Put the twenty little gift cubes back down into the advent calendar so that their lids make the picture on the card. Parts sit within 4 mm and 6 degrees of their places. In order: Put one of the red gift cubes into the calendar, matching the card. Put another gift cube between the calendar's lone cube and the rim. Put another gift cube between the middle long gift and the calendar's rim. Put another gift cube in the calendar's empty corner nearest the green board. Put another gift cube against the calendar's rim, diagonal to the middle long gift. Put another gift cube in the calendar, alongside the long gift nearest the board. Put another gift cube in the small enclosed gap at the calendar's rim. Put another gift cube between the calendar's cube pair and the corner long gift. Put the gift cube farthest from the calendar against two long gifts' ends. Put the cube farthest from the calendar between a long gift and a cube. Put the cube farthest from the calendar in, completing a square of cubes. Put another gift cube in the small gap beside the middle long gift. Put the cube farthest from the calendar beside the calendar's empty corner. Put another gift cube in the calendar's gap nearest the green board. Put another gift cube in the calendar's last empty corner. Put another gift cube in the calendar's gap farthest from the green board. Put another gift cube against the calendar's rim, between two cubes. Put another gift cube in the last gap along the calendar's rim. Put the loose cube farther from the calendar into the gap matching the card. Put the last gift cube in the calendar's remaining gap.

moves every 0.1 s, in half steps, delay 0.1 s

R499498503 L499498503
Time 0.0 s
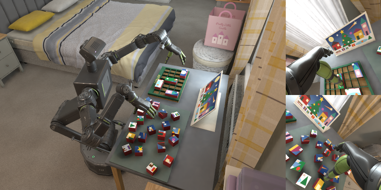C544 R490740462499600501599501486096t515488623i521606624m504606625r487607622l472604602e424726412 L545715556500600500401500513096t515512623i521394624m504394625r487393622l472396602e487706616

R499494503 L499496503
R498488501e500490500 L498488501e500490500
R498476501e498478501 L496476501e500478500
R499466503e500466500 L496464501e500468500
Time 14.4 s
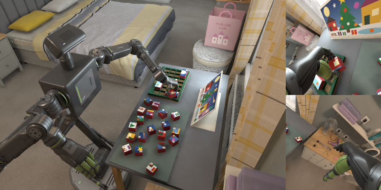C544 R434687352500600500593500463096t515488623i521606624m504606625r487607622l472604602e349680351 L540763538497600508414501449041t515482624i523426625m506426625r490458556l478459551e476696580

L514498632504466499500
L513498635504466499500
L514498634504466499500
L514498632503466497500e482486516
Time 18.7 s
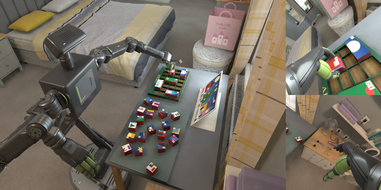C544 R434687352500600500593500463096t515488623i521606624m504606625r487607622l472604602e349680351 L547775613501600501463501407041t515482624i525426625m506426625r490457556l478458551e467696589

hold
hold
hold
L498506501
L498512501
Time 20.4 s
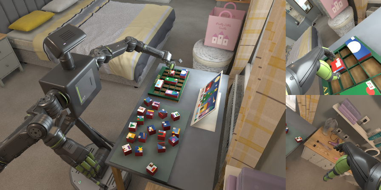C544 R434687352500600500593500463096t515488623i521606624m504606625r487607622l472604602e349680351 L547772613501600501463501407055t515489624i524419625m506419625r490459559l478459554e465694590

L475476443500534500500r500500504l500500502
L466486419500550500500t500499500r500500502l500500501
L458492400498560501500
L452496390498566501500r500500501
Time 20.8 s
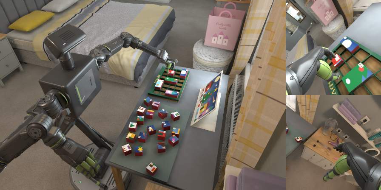C544 R434687352500600500593500463096t515488623i521606624m504606625r487607622l472604602e349680351 L542767602501600501442502419055t515489624i524418625m506419625r490460565l478460558e457688596

L450498384500570500500l501500501
L452500385501570502500
L452500385499570503500
L452500384498570501500
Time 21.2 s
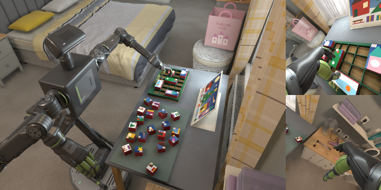C544 R434687352500600500593500463096t515488623i521606624m504606625r487607622l472604602e349680351 L532766578501600502410501457055t515488624i524418625m506419625r490460566l479460559e449683600

L451498386498568501500l500501500
L451500386498568501500
L451500386498570501500
L452498385500570500500
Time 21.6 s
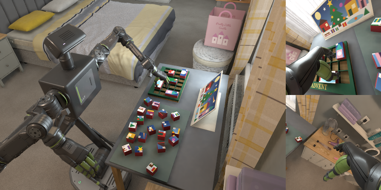C544 R434687352500600500593500463096t515488623i521606624m504606625r487607622l472604602e349680351 L521766554501600501400500507055t515488624i524418625m506419625r490460566l479461559e447681601

L451498386500570500500
L450500384498570501500
L451500386498568501500
L449500387500568500500e547532477
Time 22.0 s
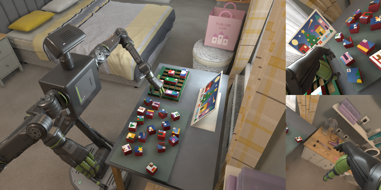C544 R434687352500600500593500463096t515488623i521606624m504606625r487607622l472604602e349680351 L510766529501600501417500555055t515488624i524418625m506419625r490460566l479461559e451684599

L449498389500568500500e556530467
L451496386500570500500
L448500390501568502500
L447498388498568501500
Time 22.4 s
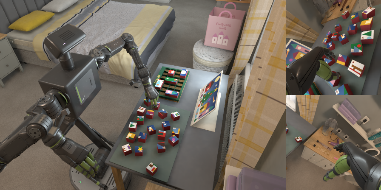C544 R434687352500600500593500463096t515488623i521606624m504606625r487607622l472604602e349680351 L499766505501600501455500589055t515488624i524418625m506419625r490460566l479461559e463692592

L447498388498570501500
L447498388500570500500
L448498390500568500500
L447498388500568500500
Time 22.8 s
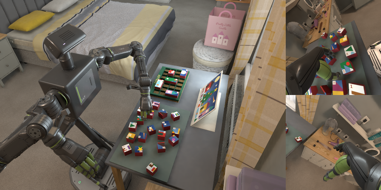C544 R434687352500600500593500463096t515488623i521606624m504606625r487607622l472604602e349680351 L488766480500600501505499600055t515488624i524418625m506419625r490460566l479461559e479700576

L446498390500568500500e561522372
L445498388497568499500e551518362
L445500388497568499500
L446504390500568500500
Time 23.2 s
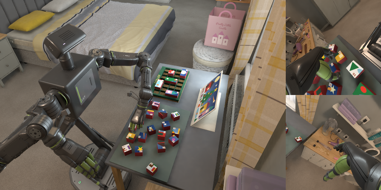C544 R434687352500600500593500463096t515488623i521606624m504606625r487607622l472604602e349680351 L476766456500600501553499585055t515488624i524418625m506419625r490460566l479461559e491705549

L449506400500562500500
L456510416498552501500
L467512440497538499500
L479510463497524499500
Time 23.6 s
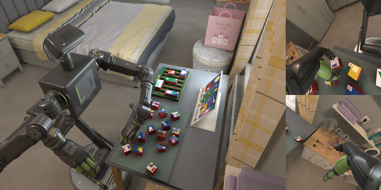C544 R434687351500600500593500463096t515488623i521606624m504606625r487607622l472604602e349680351 L465768434500600501585499553055t515488624i524418625m506419625r490460566l479461559e493710518

L489506483497512499500
hold
L499498503500500500500
hold
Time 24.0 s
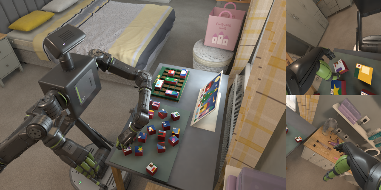C544 R434687352500600500593500463096t515488623i521606624m504606625r487607622l472604602e349680351 L462770429501600500591500542055t515488624i524418625m506419625r490460566l479461559e490712510

hold
hold
hold
hold
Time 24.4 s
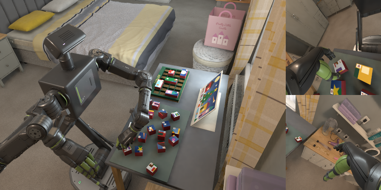C544 R434687352500600500593500463096t515488623i521606624m504606625r487607622l472604602e349680351 L462770429500600500590500543055t515488624i524418625m506419625r490460566l479461559e490712510

L501498504e503492497
hold
hold
hold
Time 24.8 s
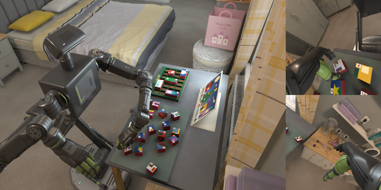C544 R434687352500600500593500463096t515488623i521606624m504606625r487607622l472604602e349680351 L463770429500600500590499543055t515488624i524418625m506419625r490460566l479461559e491711510

L500512504
L502526506500502500500
L501534504
L501532502t500495500i500505500m500505500
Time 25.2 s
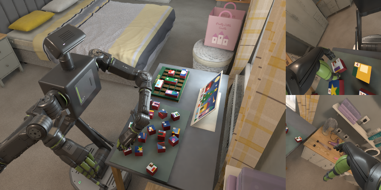C544 R434687352500600500593500463096t515488623i521606624m504606625r487607622l472604602e349680351 L463774429500600501591500542055t515488624i524418625m506419625r490460566l479461559e490712510

L499524503
L499512503t500495500i500505500m500505500
L499504503t500496500i500505500m500505500
Lt500496500i500505500m500505500
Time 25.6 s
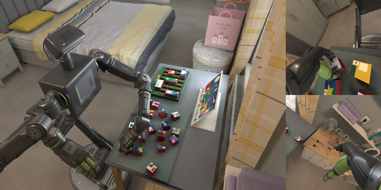C544 R434687352500600500593500463096t515488623i521606624m504606625r487607622l472604602e349680351 L463779429500600501591500542045t515483624i524423625m506424625r490460566l479461559e489715509

Lt500501500i500501500m501500500
Lt501494499i500502499m500502499r500500499
L501498502t501488498i499504499m500504498r500500497l501499498
L499484503t501485497i499506499m499506498
L499466503r500500497l501500497
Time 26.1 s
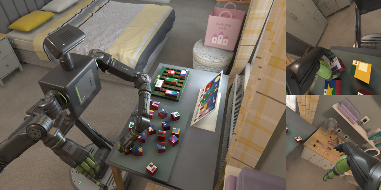C544 R434687352500600500593500463096t515488623i521606624m504606625r487607622l472604602e349680351 L463779429500600501591499542042t515482624i524425625m506425625r490460564l479461558e489715509

L499448503t501486498i500508499m500507499r500500497l500500498
L500438504500498500500l500500498
L504444516500492500500r500500497l500500498e517468521
L513456533500482500500i499507499l501499498e518470546
